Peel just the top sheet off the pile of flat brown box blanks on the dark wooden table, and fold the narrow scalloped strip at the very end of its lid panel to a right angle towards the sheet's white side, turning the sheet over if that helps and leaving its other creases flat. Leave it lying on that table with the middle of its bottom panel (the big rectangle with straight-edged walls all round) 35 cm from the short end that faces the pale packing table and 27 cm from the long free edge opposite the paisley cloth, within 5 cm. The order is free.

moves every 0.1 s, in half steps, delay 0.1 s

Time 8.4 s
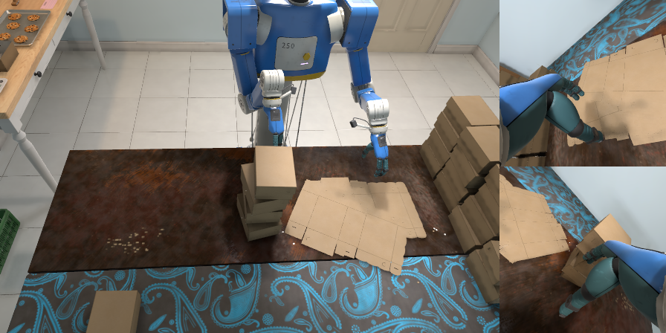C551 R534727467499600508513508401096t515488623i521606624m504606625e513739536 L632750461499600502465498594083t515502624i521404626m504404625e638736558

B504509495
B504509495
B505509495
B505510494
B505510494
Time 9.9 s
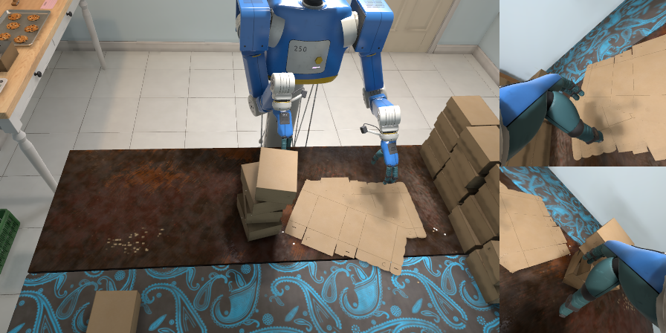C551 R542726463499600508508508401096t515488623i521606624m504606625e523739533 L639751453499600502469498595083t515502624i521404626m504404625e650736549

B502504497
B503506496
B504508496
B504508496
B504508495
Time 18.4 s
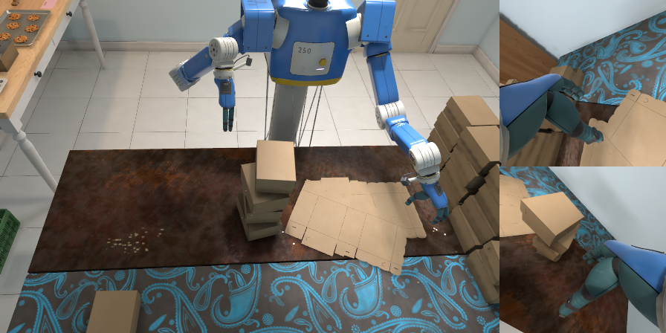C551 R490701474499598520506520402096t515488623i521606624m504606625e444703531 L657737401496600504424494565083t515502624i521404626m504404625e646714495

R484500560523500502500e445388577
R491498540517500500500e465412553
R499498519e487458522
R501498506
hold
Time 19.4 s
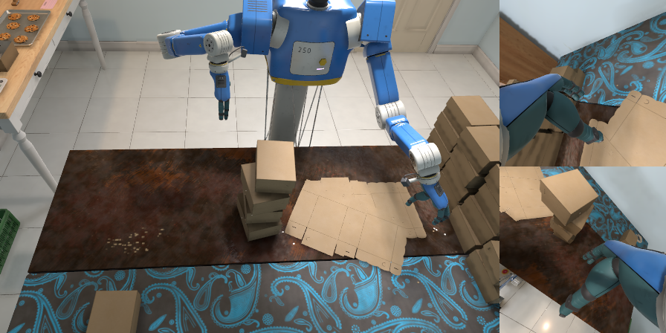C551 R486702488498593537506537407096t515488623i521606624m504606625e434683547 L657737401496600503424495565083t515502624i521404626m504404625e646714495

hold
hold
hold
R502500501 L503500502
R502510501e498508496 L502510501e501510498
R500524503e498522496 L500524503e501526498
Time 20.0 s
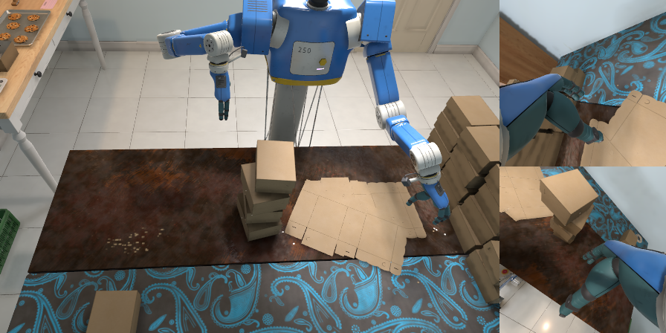C551 R486703487498593537506537407096t515488623i521606624m504606625e434684547 L658738401496600503424495565083t515502624i521404626m504404625e646715495

R502536504e500538497 L500538503e500540497
R502546501e501546498 L502548501e498544499
R502554501e502550501 L502556501e497548500
R500550503e500548500 L500550503e498546499
R502546504e500546500 L502546504e498546499
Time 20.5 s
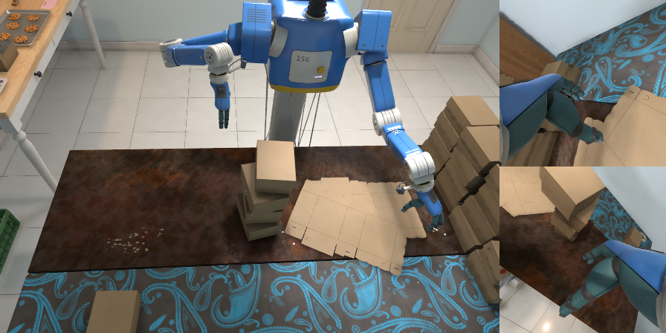C551 R486715487498593537506537407096t515488623i521606624m504606625e434695548 L658750401496600504424495565083t515502624i521404626m504404625e646726495

R502540504e500542497 L503540502e500542497
R503540502e500542497 L502540501e500542497
R502538501e499540494 L502538501e500540497
R502540501e500542497 L500540503e500542497
R500540503e500542497 L500540503e500542497
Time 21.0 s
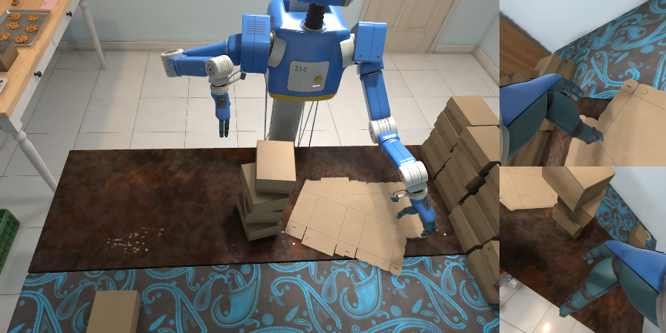C551 R486726487498593537506537407096t515488623i521606624m504606625e434706547 L658761401496600504424495565083t515502624i521404626m504404625e646737495

R500542503e500544497 L500544503e500544497
R500542503e500544497 L502542501e500544497
R500538503e499542494 L502540501e500542497
R503532502e499538492 L502532501e501540496
R502520501e499526492 L502520504e501530496
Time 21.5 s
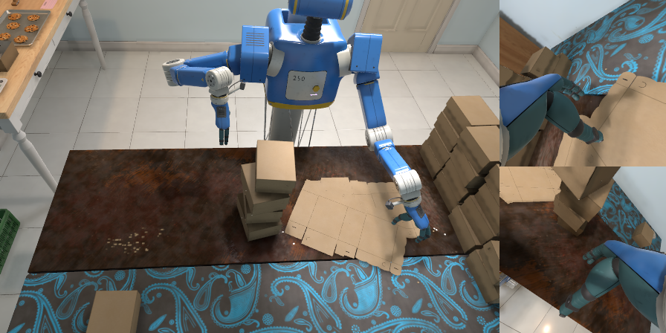C551 R486736488498593537506537407096t515488623i521606624m504606625e434715547 L658771401496600504424495565083t515502624i521404626m504404625e646746495

hold
hold
hold
hold
hold
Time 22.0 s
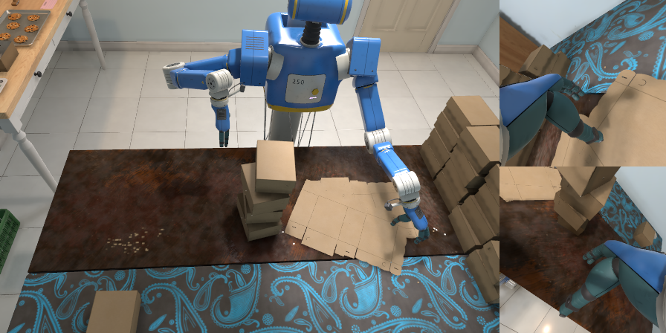C551 R486738487498593537506537407096t515488623i521606624m504606625e434719547 L658773401496600503424495565083t515502624i521404626m504404625e646750495

L500508500
R502498504 L502520501
L500532503
L500540503
L500544500
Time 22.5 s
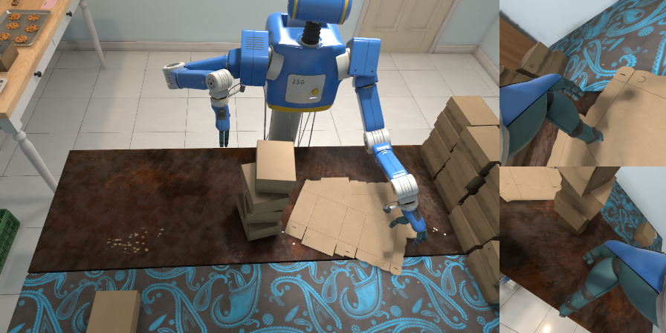C551 R486738488498593537506537407096t515488623i521606624m504606625e434719547 L658778401496600504424495565083t515502624i521404626m504404625e646751496

L500542500498500499500
L500534503
L500526503
L502516501
L502514501
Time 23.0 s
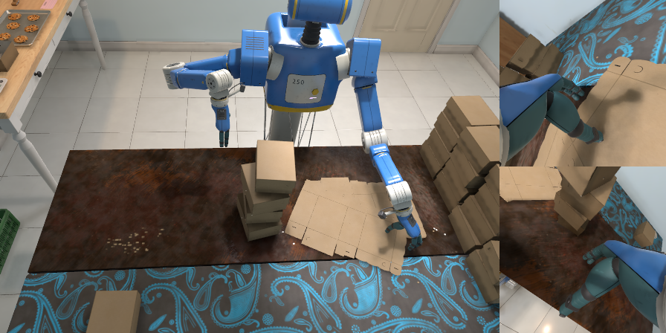C551 R486738488498593537506537407096t515488623i521606624m504606625e434719547 L658787401497600503424495565083t515502624i521404626m504404625e644754498

L503510502
L502510504
hold
R503498500
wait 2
L499510504t500488500i500511500m500511500
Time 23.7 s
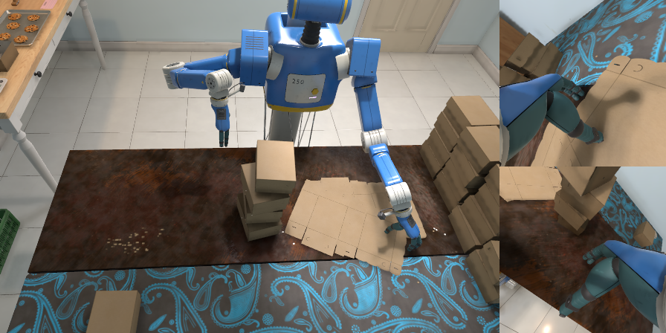C551 R486738488498593537506537407096t515488623i521606624m504606625e434719547 L658788401496600503424496565083t515503624i521404626m504404625e644754498

L495510507t500494501i500503500m500502500
L494508508t500486501i500506501m500505500
L496508509t501478500i500509500m500505500
L496508509t501478499i500513500m500507500
L494510508t501485500i500509500m500504500
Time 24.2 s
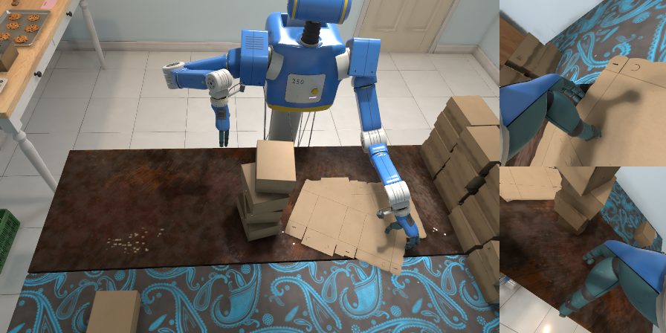C551 R486738488498593537506537407096t515488623i521606624m504606625e434719547 L657788402496600503424495565066t515493625i521410626m504412625e644755499

L494512508t500492499i500508500m500504500
Lt500494499i500509499m500505499
L498512506
Lt500497500i500507500m500504500
Lt500501500i500504500
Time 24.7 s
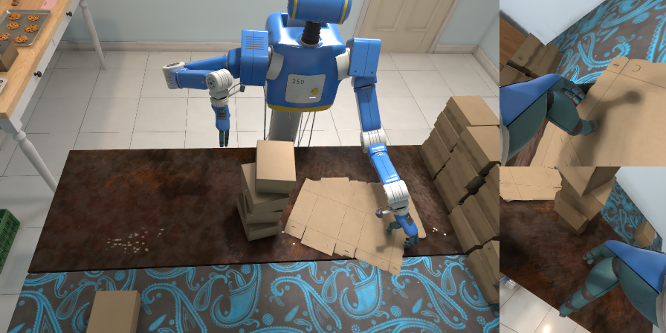C551 R486738488498593537506537407096t515488623i521606624m504606625e434719547 L656788402497600502424496565050t515482624i521416625m504418624e644756499

Lt500500501i500503500
L499510504500502497500t500494500i500507500m500502500
L497510505498502496500t500490499i500510500m500503500
L497510505496500495500t500489498
L495508507494500491500t500488498i500511499m500504499
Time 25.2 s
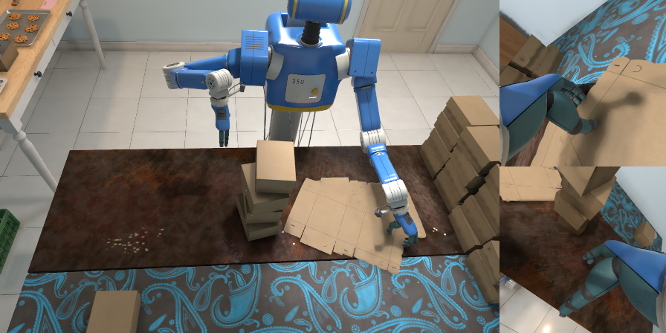C551 R486738488498593537506537407096t515488623i521606624m504606625e434719547 L656787402498600501424498565048t516481624i521417626m504418625e644756500

L495506507492500487500
L494504508489500485500
L493502510486500482500t500497500i500509499
L493500510482502480500t500501500i500507499m500501500
L493500510482502477500t500506501i500503500m500499501
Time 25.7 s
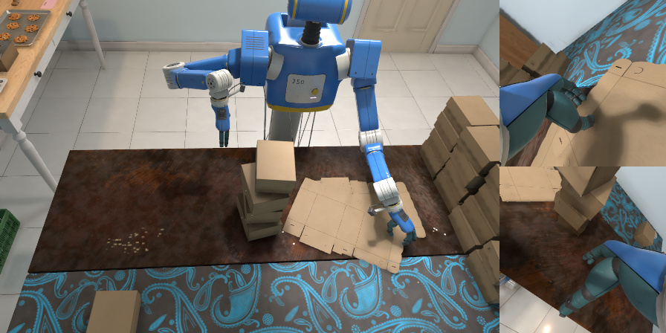C551 R486738488498593537506537407096t515488623i521606624m504606625e434719547 L655787403510599491424513564037t516472623i521419625m504421624e643759504

L494498508480500476500t500509501i500501500m500497501
L491498509480500476500t499511502i500498500m500496501
L493498507483500478500t499513502i500497500
L495500507489500487500t499510502i500503500m500505500
Lt499510501
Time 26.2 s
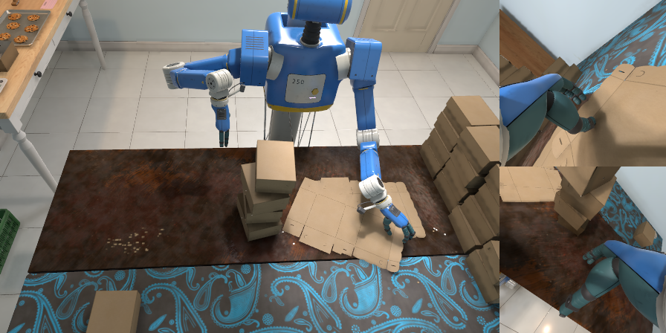C551 R486738488498593537506537407096t515488623i521606624m504606625e434719547 L654785404529593475430538560043t515478624i521419625m504418625e643764511

Lt499510501
Lt499510501
Lt500513501i500499500m500498500
L503506502t500514501i500498500
L506506499t500515500
L508504499502500501500t500514500
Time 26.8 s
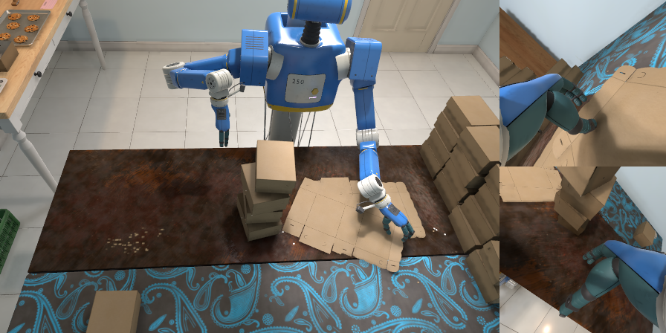C551 R486738488498593537506537407096t515488623i521606624m504606625e434719547 L654784404529592475430538560044t515481624i521422625m504422625e643764511

L512502496505498503500t500513500
L512500494509496511500
L510498493514492518500
L507496493517490524500
L506492492520490527500t500503500
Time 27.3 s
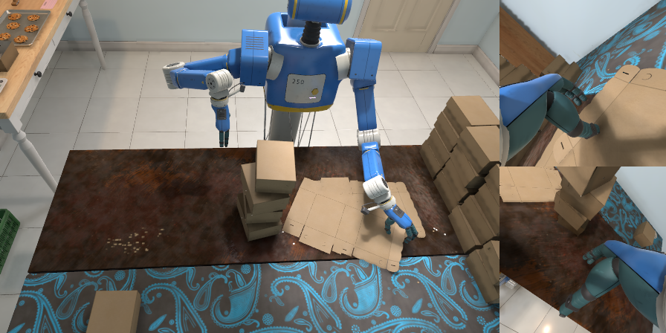C551 R486738488498593537506537407096t515488623i521606624m504606625e434719547 L656784402523596481426530560055t515491624i521421625m504421625e643762508

L506488492519490528500t500494500
L506488492519490528500t500491500
L507490493519490528500
L509490491519490528500
L507494493518488530500t500498500
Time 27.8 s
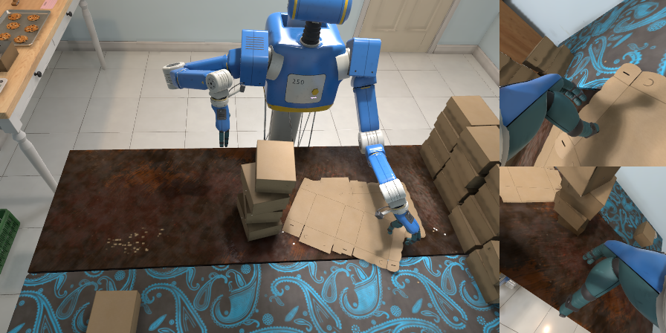C551 R486738487498593537506537407096t515488623i521606624m504606625e434719547 L657783401500600499417500556051t515488624i521421625m504421625e641754497

L509498494516488529500
L509502494515488530500
L511504495515488530500
L511504495515490530500
L510506497514490529500
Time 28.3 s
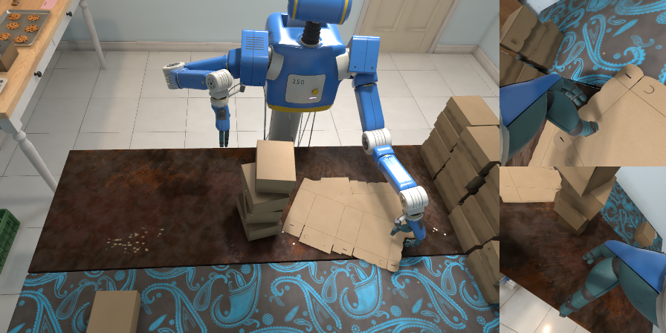C551 R486738487498593537506537407096t515488623i521606624m504606625e434719547 L657783399474596513416470545050t515486624i521421625m504421625e641743487

L507504497511490525500
L507502497510492520500
L503498500506494512500
hold
hold
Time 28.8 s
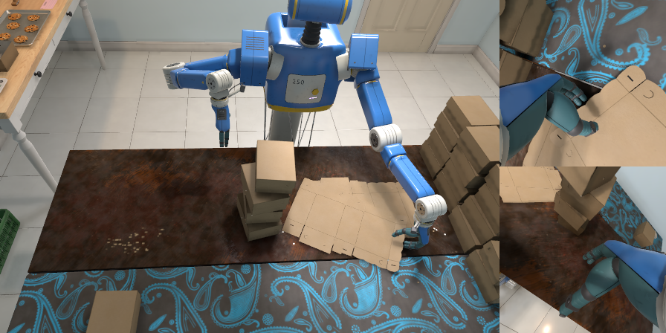C551 R486738487498593537506537407096t515488623i521606624m504606625e434719547 L658784398454586520421450534049t515486624i521421625m504421625e643730479

L500498503t500498500i500502500m500502500
L500500503t500495500i500505500m500505500
hold
L498500503t500496500i500505500m500505500
L498500503t500496500i500505500m500505500
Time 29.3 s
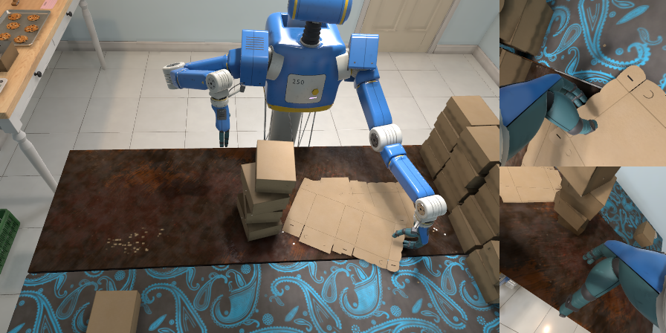C551 R486738487498593537506537407096t515488623i521606624m504606625e434719547 L658784398454587520420450534041t515482624i521425625m504425625e643730480

L498502503t500496500i500505500m500505500
L499500504t500496500i500505500m500505500
L498500503t500496500i500505500m500505500
L498500503t500496500i500505500m500505500
L498502503t500496500i500505500m500505500
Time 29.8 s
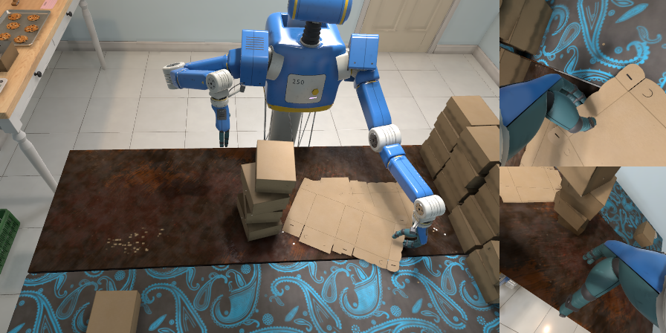C551 R486738487498593537506537407096t515488623i521606624m504606625e434719547 L657785398454587520420450534028t516476624i521433625m504433625e642731480

Lt500496500i500505500m500505500
L499500504t500495500i500505500m500505500
Lt499495500i500505500m500505500
Lt499495500i500505500m500505500
Lt500495500i500506500m500505500
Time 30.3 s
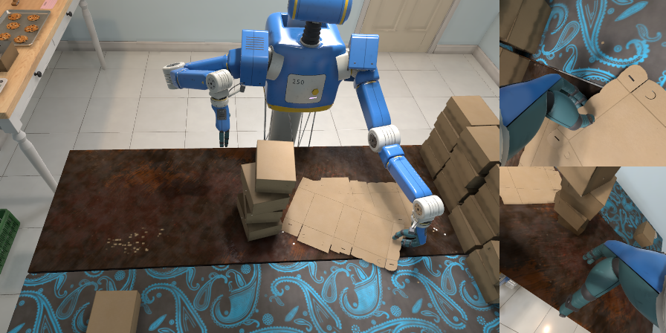C551 R486738487498593537506537407096t515488623i521606624m504606625e434719547 L657786399454587520420450534014t515470624i521440626m504441625e642732480

Lt500495500i500506500m500505500
Lt500495500i500506500m500505500
Lt500495500i500505500m500505500
Lt500495500
Lt500495498i500505498m500501499
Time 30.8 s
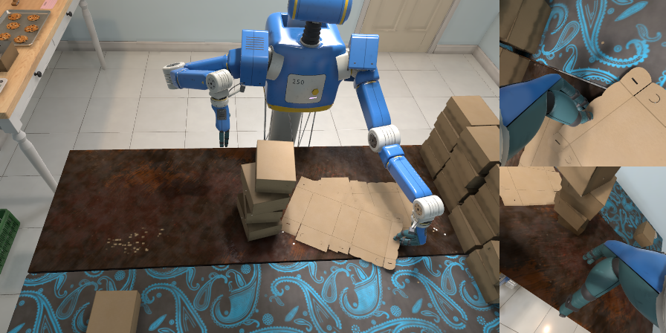C551 R486738487498593537506537407096t515488623i521606624m504606625e434719547 L656786399454587520420450534002t515464625i521447627m504448626e642732480

Lt501488496i499510496m500502498
Lt502481492i499513494m500505497
L500498503t502481492m500505497
Lt502481492i499511495m500505497
Lt502482493
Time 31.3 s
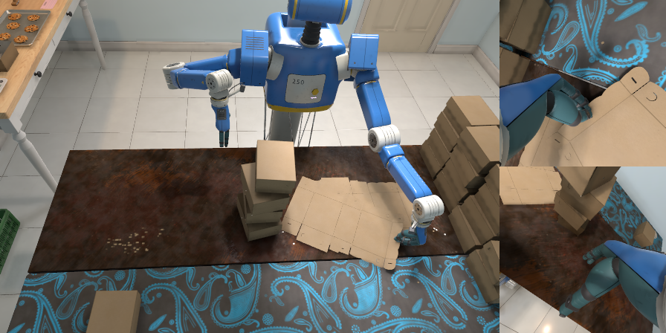C551 R486738488498593537506537407096t515488623i521606624m504606625e434719547 L656786399454587520420450534000t515461624i522450625m504449624e642732480

hold
L502498501
L500490503
L500480503
L499464504
L501448506
L500434507
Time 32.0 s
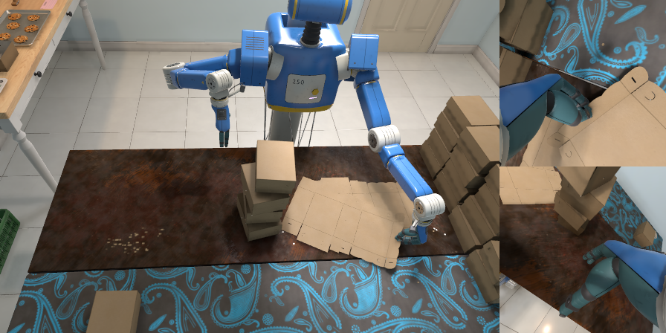C551 R486738487498593537506537407096t515488623i521606624m504606625e434719547 L656783399454587520420450534000t516461624i523451625m504449624e642732480

L497424510
L492416514500502500500
L490416517
L488428516498504499500
L490446515i497512495m501504499
